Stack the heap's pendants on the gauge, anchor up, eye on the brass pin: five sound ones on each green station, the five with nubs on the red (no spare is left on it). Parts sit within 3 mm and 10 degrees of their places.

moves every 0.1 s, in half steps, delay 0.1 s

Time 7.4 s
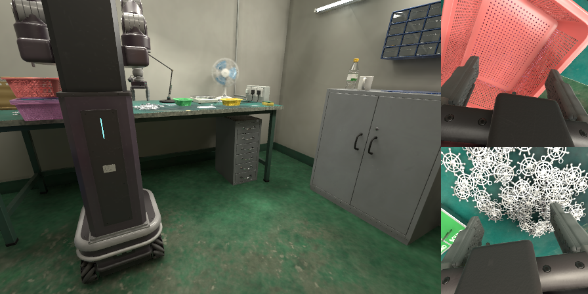C518 R356533620500600500600500493094e367412592 L267483541500600500580500561094e289366511

hold
hold
R502498504500486500500
R505500514500470500500
R511500526500442500500
R513500535499420502500
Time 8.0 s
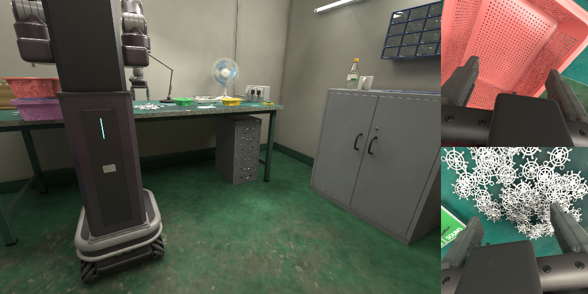C518 R357533621500600500600500504094e368412593 L267483541500600500580500561094e289366511

R512498537499418502500
R512498534500428500500
R507498523501448498500
R506498512500468500500
R504498505502484501500
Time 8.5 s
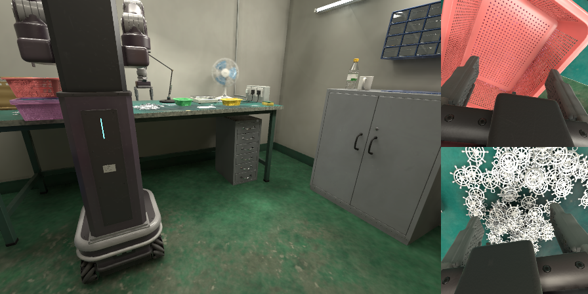C518 R360533630500600500577500564094e371416596 L267483541500600500580500561094e289366511

hold
hold
R509498522500504500500
R515498546500508500500
R519500552500510500500
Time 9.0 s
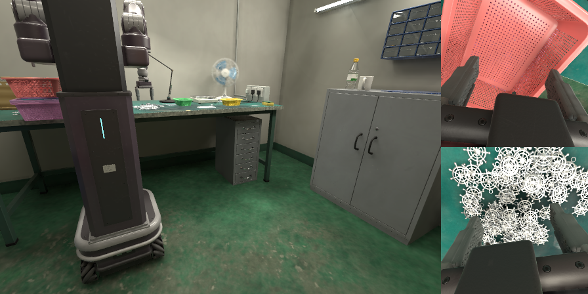C518 R361533633500600500573500569094e372417597 L267483540500600500580500561094e289366511

R517500543500508500500
R509498524
hold
hold
hold
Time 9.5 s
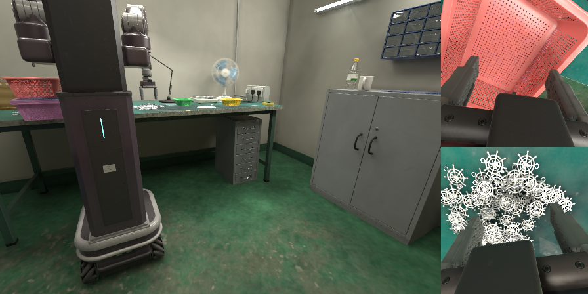C518 R364533642500600500576500565094e375421600 L267483541500600500580500561094e289366511

R524502498501520498460
R554510498501542498460
R588520496500568500460
R608528494500584500480
R586530495501570498500
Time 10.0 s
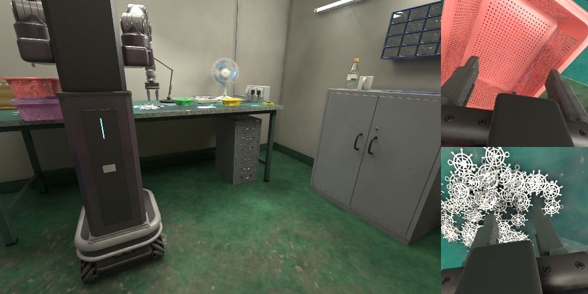C518 R374535642500600500592500539050e381422601 L267483541500600500580500561094e289366511

R551526496501544498500
R521514499501522498500
hold
R500498497
hold
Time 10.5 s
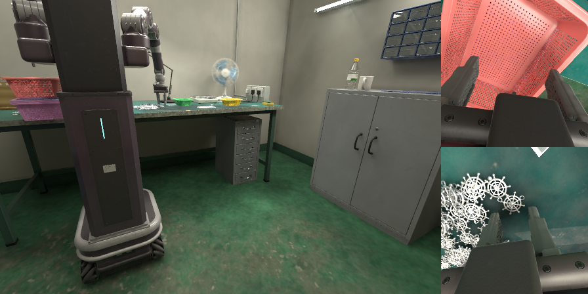C518 R387541642500600500600500502039e389426603 L267483541500600500580500561094e289366511

hold
hold
R498500499
R500504500
R500506500
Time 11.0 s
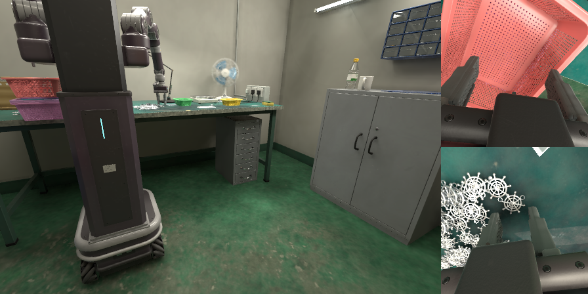C518 R387541642501600500600499503039e389426603 L267483541500600500580500561094e289366511

R501506498
R501506498
R501508498
R498508499
R498508499
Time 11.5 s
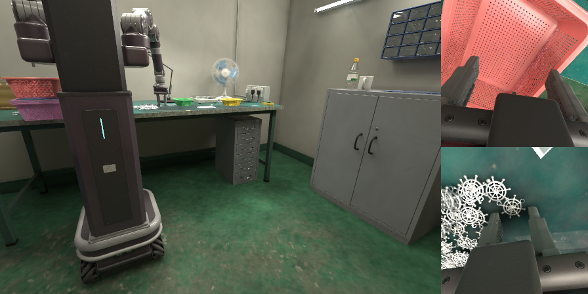C518 R388544642501600500600499503039e389428603 L267483541500600500580500561094e289366511

R500506497
R501504498
R501502498
R501502498
R500498497
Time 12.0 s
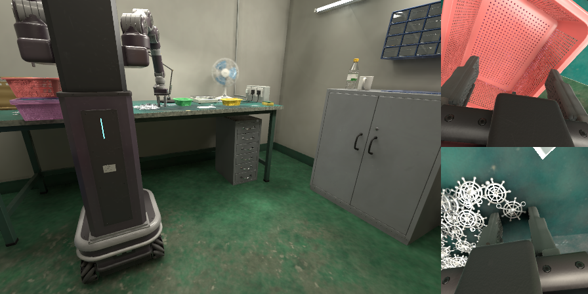C518 R387545642501600500600499503039e389430603 L267483541500600500580500561094e289366511

hold
hold
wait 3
R500498500500500500491
hold
hold
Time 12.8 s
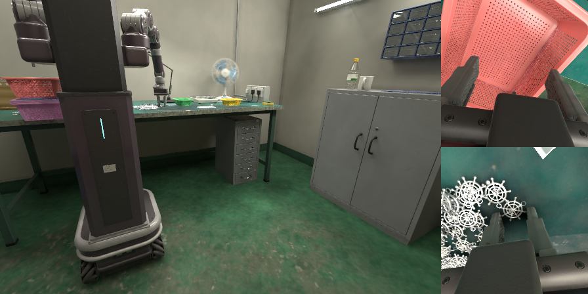C518 R387545642501600500600499503034e389430603 L267483541500600500580500561094e289366511

R500498497502500501500
R500498497502500501494
R501494498
R501486498
R500472497
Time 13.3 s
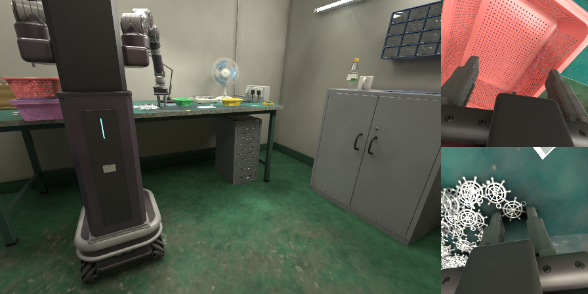C518 R387545642500600501600500503034e389430603 L267483541500600500580500561094e289366511

R500460497
R500452497
R500448497
R500458500
R500472500
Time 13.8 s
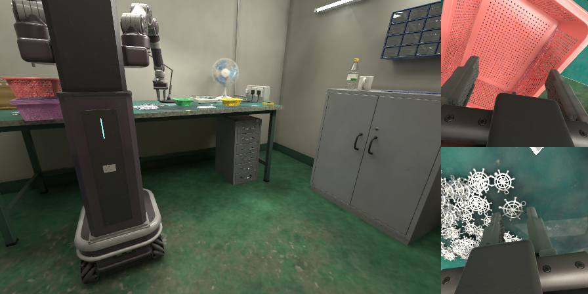C518 R387534642500600501600500503034e389420601 L267483541500600500580500561094e289366511

R500486497
hold
hold
R500498500
R498498499500498500500
R488498493500490500500
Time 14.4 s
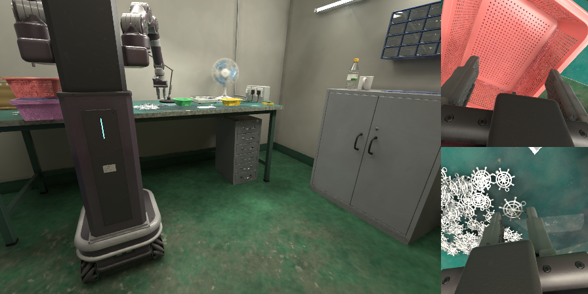C518 R387531642500600500600500503034e389417601 L267483541500600500580500561094e289366511

R470498487500478500500
R438498476500454500500
R408498463500432500500
R394498457500422500500
R391500455499420502500
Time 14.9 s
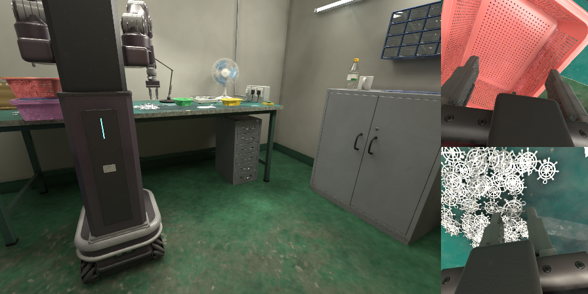C518 R372531636501600501591499542034e381416599 L267483541500600500580500561094e289366511

R393500456499420502500
R393500456499420502500
R393500456499418502500
R394500457499420502500
R402500461499428502500
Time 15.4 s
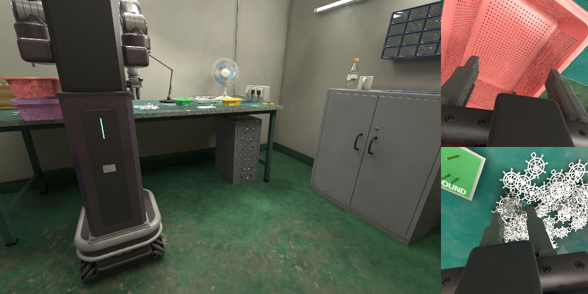C518 R342532624501600500537499593034e361415592 L267483541500600500580500561094e289366511

R415500466499436502500
R441500475499454502500
R465502486500472503500
R485502494500486503500
hold
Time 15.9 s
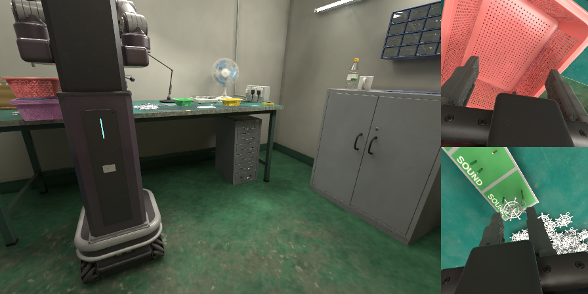C518 R325532617500600500494500600034e349418586 L267483540500600500580500561094e289366511

hold
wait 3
R506500499500502500500
R507502500
R502506501500502500500
R497506500
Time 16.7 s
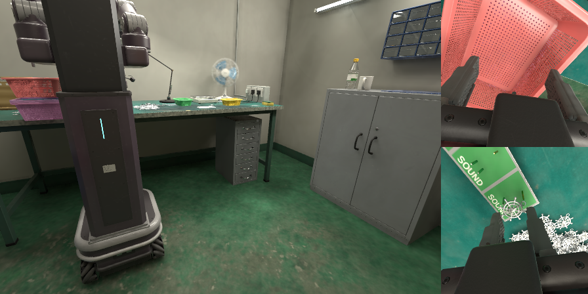C518 R326533617500600500494500600034e349418586 L267483541500600500580500561094e289366511

R497506500
R498506499
R501508498
R501508498
R501508498
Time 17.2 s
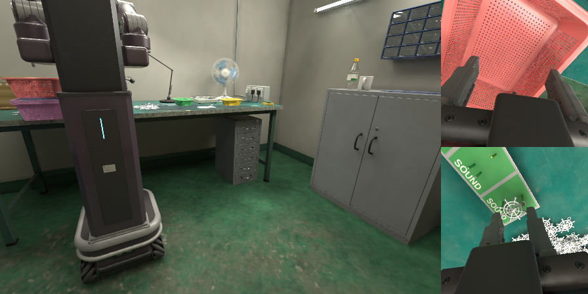C518 R325535618500600500494500600034e349420586 L267483541500600500580500561094e289366511

R500508500
R501508498
R501508498
R501508498
R501508498
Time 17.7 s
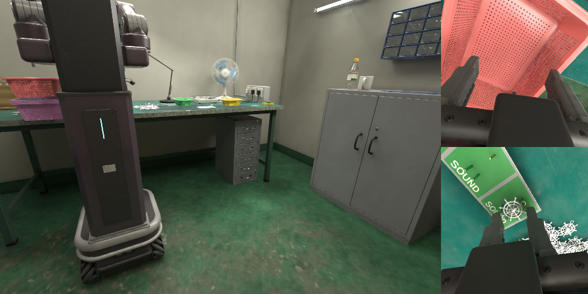C518 R325538618500600500494500600034e348423587 L267483541500600500580500561094e289366511

R501508498
R503510500
R503510500
R500506500
R500504500
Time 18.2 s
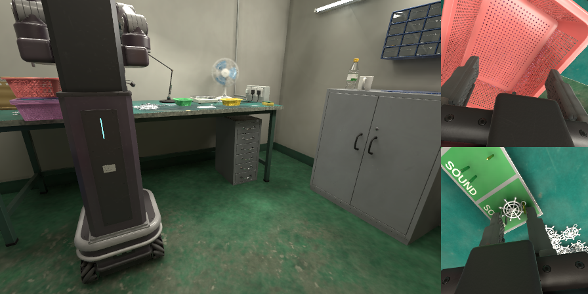C518 R325541618500600500494500600034e348425587 L267483541500600500580500561094e289366511

hold
hold
hold
R501498498500500500510
R501498498500500500505
hold
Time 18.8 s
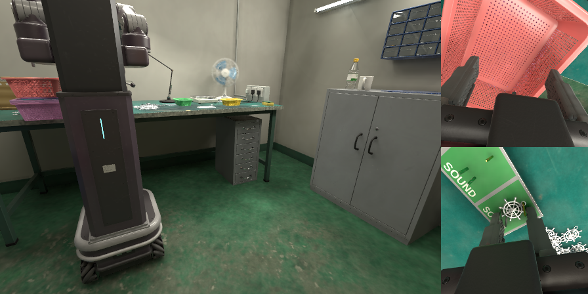C518 R325542618500600500494500600039e348426587 L267483541500600500580500561094e289366511

hold
R501490498
R501472498
R501458498
R501454498
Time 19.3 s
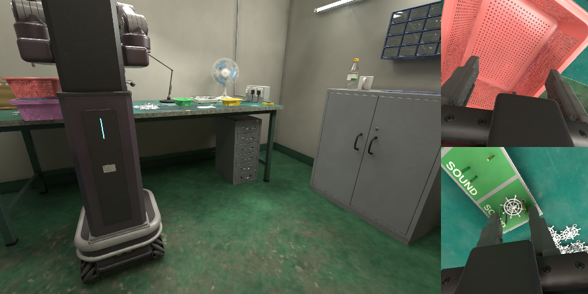C518 R325539618500600500494500600039e348424587 L267483541500600500580500561094e289366511

R505458504500504500500
R514470515498514499500
R529482542500534500500
R552494577500562500500
R569500600500582500500
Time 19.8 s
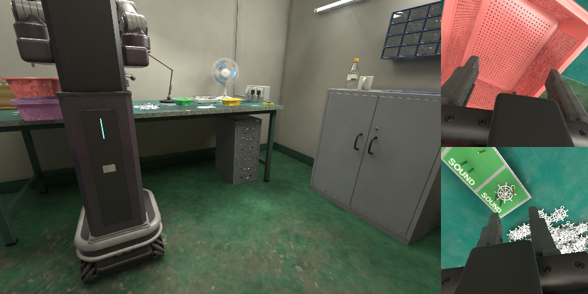C518 R328530622500600500507500600039e352417588 L267483540500600500580500561094e289366511

R578502609501588498500
R571512602501586498500
R557530583501578498500
R542540560503562500500
R526536535503540500500
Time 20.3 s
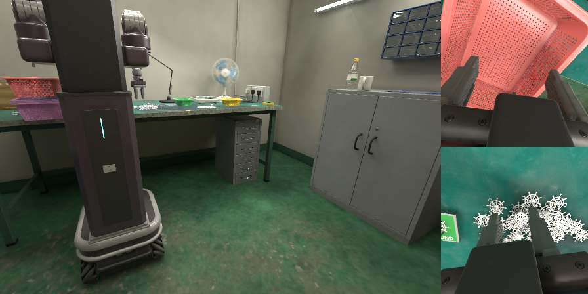C518 R345533649500600499574501567039e365431600 L267483541500600500580500561094e289366511

R512524514503522500500
R505510504503510500500
hold
R500500497
hold
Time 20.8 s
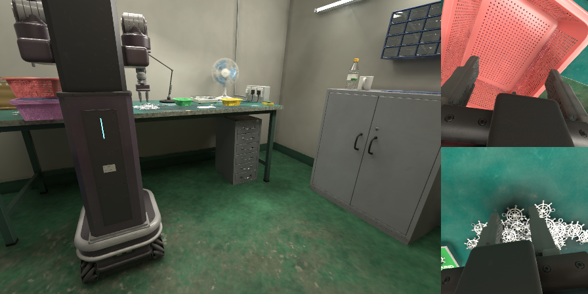C518 R349539654500600500587500550039e367439602 L267483541500600500580500561094e289366511

hold
R501498498500500500461
R500498497
hold
R498500499
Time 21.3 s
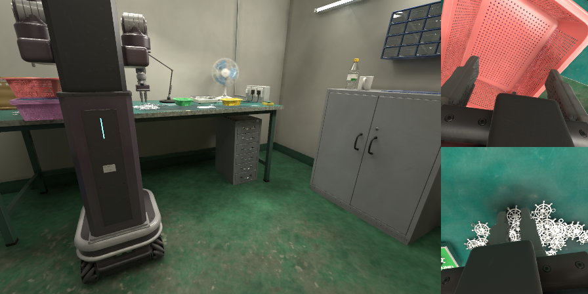C518 R349539654500600500587500550004e367440602 L267483541500600500580500561094e289366511

R498502499500498500500
R500504497
R501504498
R501504498
R501506498
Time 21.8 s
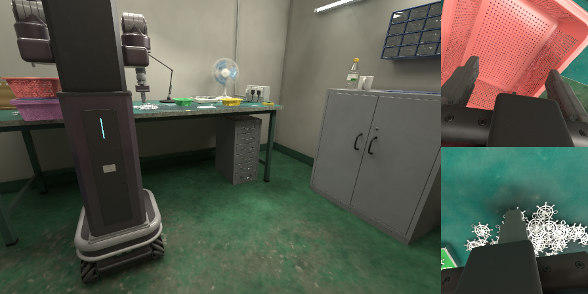C518 R349541654500600500586500551000e367441602 L267483541500600500580500561094e289366511

R501506498
R501506498
R501506498
R500508497
R500506497
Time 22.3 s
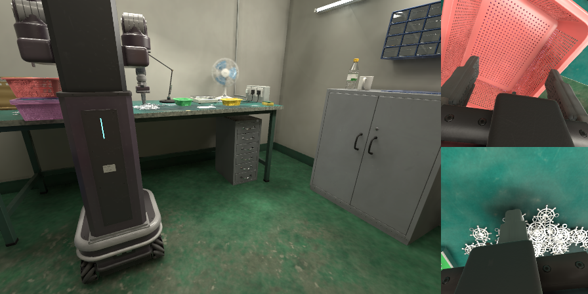C518 R349543654500600500586500551000e367443601 L267483541500600500580500561094e289366511

R501504498
R501502498
R501502498
hold
R501498498
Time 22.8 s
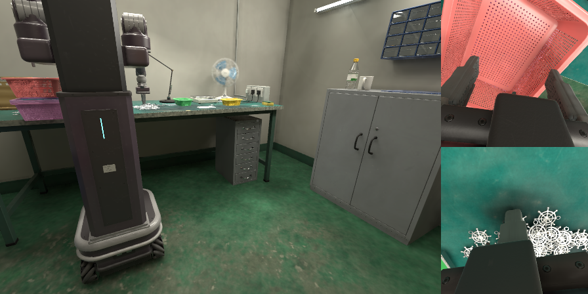C518 R349544654500600500586500551000e367445601 L267483541500600500580500561094e289366511

hold
hold
hold
hold
hold
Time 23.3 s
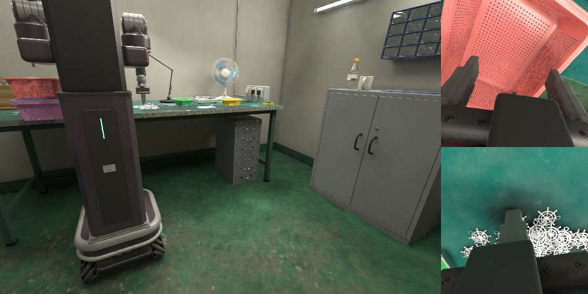C518 R349544654500600500586500551000e367445601 L267483541500600500580500561094e289366511

hold
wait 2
R500502497
R500504497
hold
R499504502
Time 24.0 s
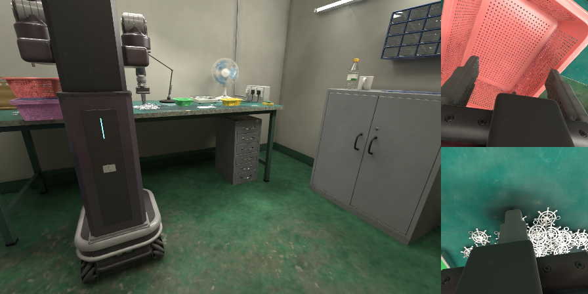C518 R349544654500600500586500551000e367445601 L267483540500600500580500561094e289366511

R496504505
R494504508
R494504511
R493504512
R494502511
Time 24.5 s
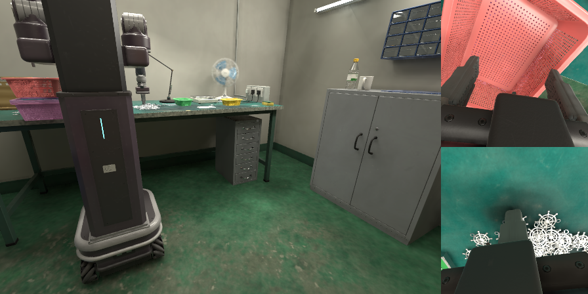C518 R348544655500600500586500551000e367449601 L267483540500600500580500561094e289366511

R496502505
R498502503
hold
hold
hold
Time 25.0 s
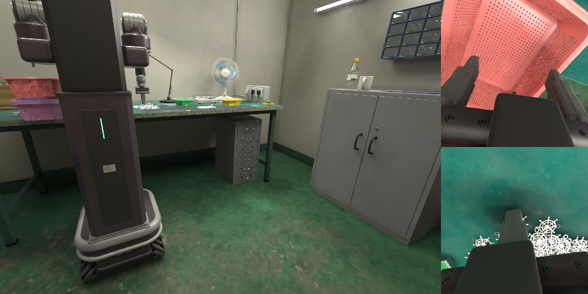C518 R347544657500600500586500551000e367452601 L267483540500600500580500561094e289366511

R501494498
R501486498
R500480500
R501480498e496476505
R502486497e498484503
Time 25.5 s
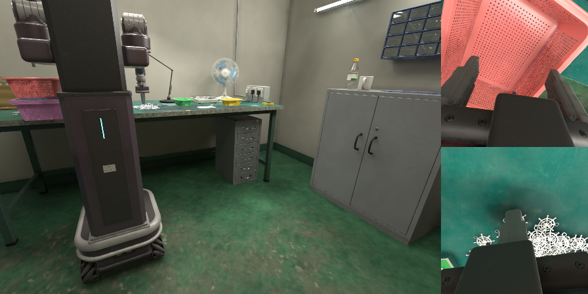C518 R347542657500600500586500551000e367449601 L267483541500600500580500561094e289366511

Re497496500
hold
hold
R478480466500470500535
R459466431500440500500
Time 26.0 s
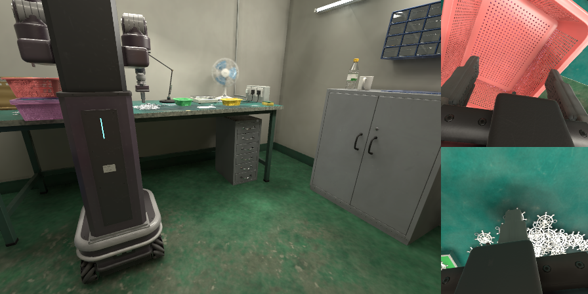C518 R347541657500600500586500551000e367446602 L267483541500600500580500561094e289366511

R454482422501432498500
R459512429500436500500
R475518456498460499500
R492506484
R501500496
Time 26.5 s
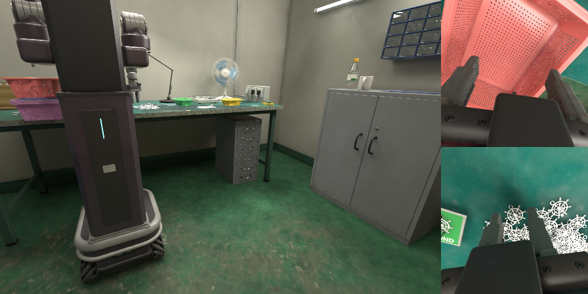C518 R337539641501600501550499586035e358433597 L267483540500600500580500561094e289366511

R502498497499500502500
R501498498
hold
R501498498500500500465
R503500500
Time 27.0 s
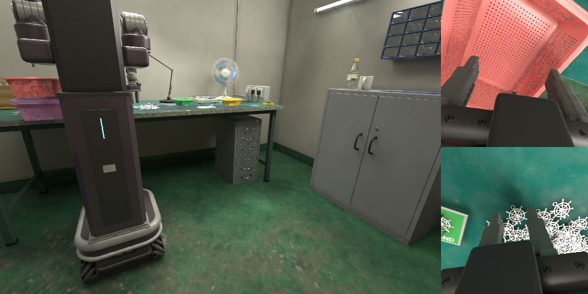C518 R337540641501600500550499587035e358433597 L267483541500600500580500561094e289366511

hold
R503500500
R503500500499500502500
R501504498
R501506498
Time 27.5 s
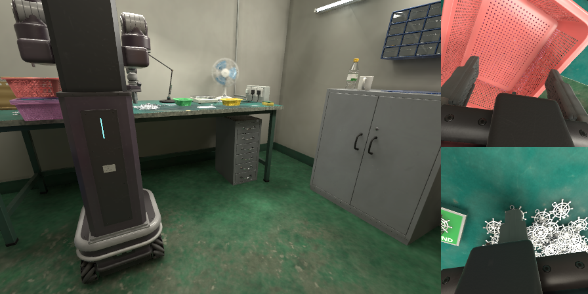C518 R337540641500600500550500587000e359433597 L267483541500600500580500561094e289366511

R501506498
R501506498
R501506498
R501506498
R501506498
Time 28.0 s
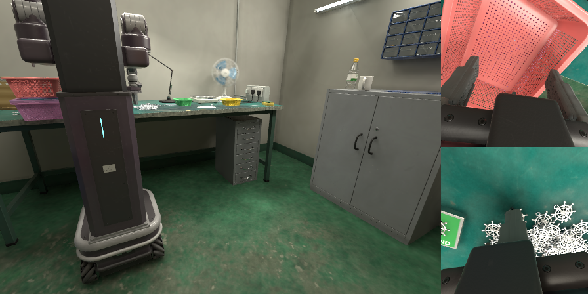C518 R337542641500600499550500587000e359435598 L267483541500600500580500561094e289366511

R501504498
R501502498
R500502497
R500502497
R501502498
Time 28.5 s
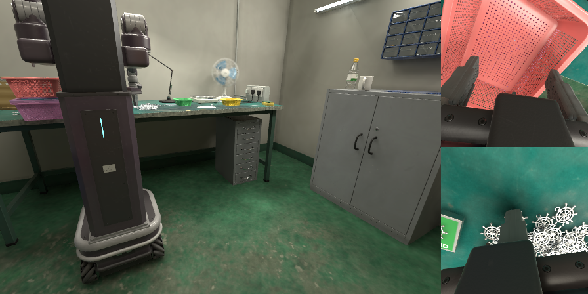C518 R337544641500600500550500587000e359437598 L267483541500600500580500561094e289366511

hold
hold
hold
R501502498
R501504498
hold
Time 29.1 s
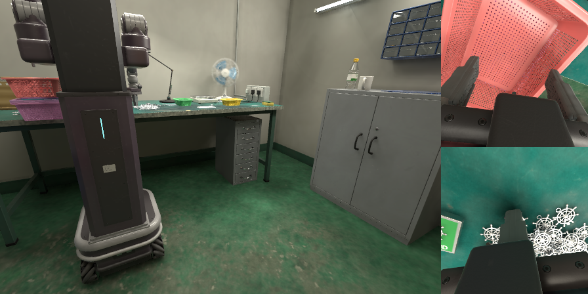C518 R337544641500600500550500587000e359437598 L267483540500600500580500561094e289366511

R498504499
R496504502
R493504502
R492504504
R490504503
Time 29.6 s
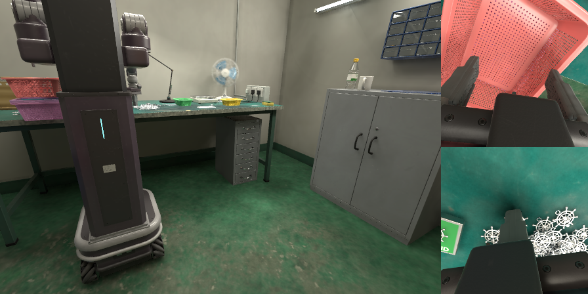C518 R336544642500600500550500587000e358438598 L267483540500600500580500561094e289366511

R489502504
R488502506
R491504506
R492504504
R492502504
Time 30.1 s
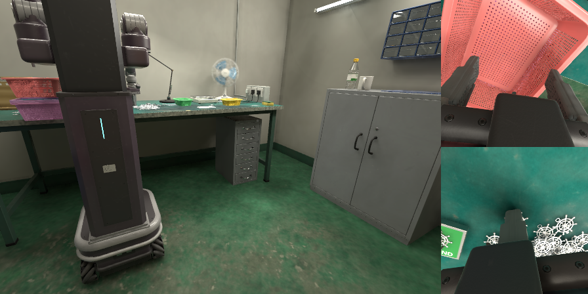C518 R333544643500600499549500587000e357441597 L267483540500600500580500561094e289366511

R493502502
hold
hold
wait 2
R501494498
R501486498
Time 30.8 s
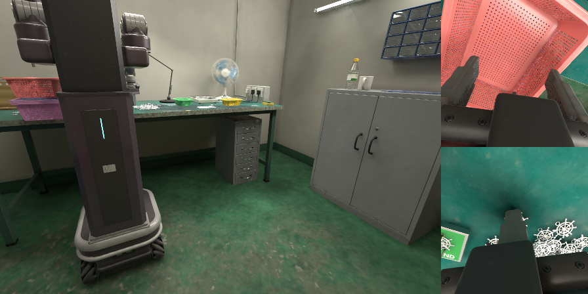C518 R332544644500600500549500587000e357442597 L267483540500600500580500561094e289366511

R500480500
R501480498
hold
hold
hold
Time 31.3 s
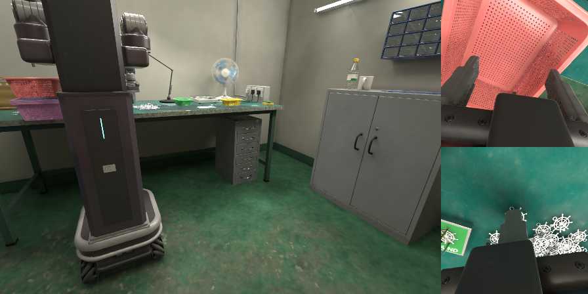C518 R332541644500600500549500587000e357438597 L267483541500600500580500561094e289366511

hold
R501496498500512500540
R501496498500530500540
R502498497501558498539
R502500497501582498500
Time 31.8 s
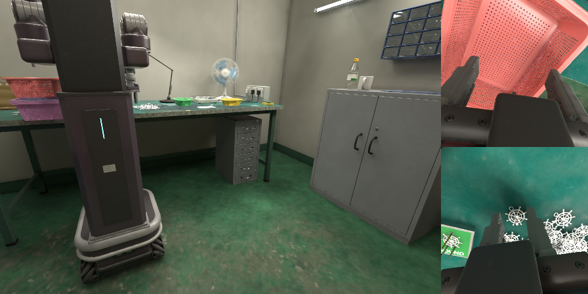C518 R332541644500600499563500578042e357438597 L267483541500600500580500561094e289366511

R502498497503592500500
R504498498502594501500
R504498498500594500500
R505500496498594499500
R504500495501594498500
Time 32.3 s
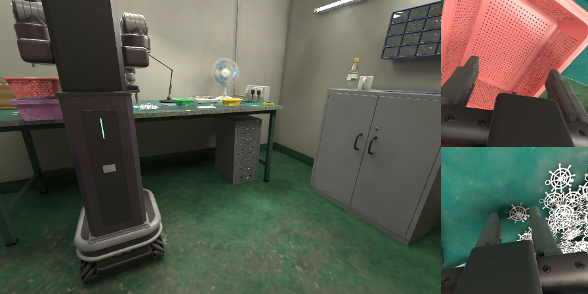C518 R333541644500600500600500503042e357438597 L267483541500600500580500561094e289366511

R502498497501594498500
R502498497500594500500
R505500496500594500500
R505500496501594498500
R504498498501592498500
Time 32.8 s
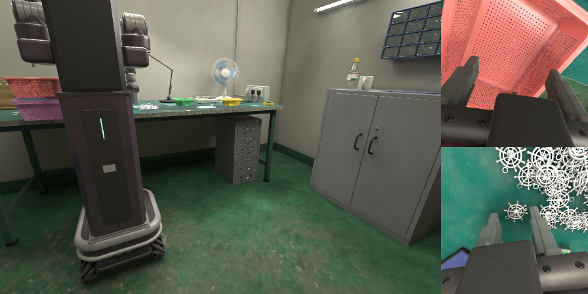C518 R334541643501600499566499425042e357438597 L267483541500600500580500561094e289366511

R502498497500592500500
R502500497500592500500
R502500497501584498500
R502498497501572498500
R502498497500552500500
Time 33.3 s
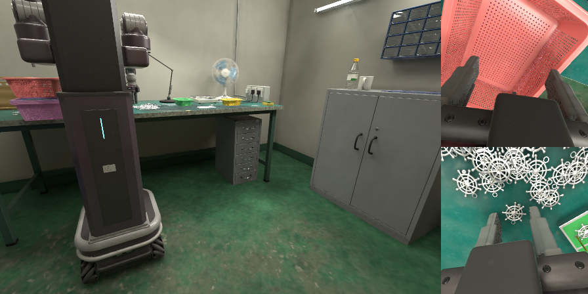C518 R334542643501600499489499401042e357438597 L267483541500600500580500561094e289366511

R503498500502532501500
R503498500502516501500
R501496498500504500500
hold
hold
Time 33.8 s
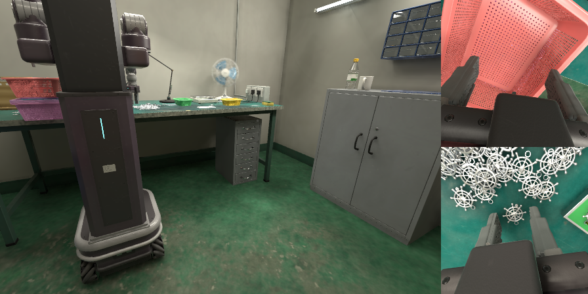C518 R334541643500600499468499405042e358437597 L267483541500600500580500561094e289366511

hold
R497500500501500498500
R496502502504500498500
R497506500
R501508498
R501510498
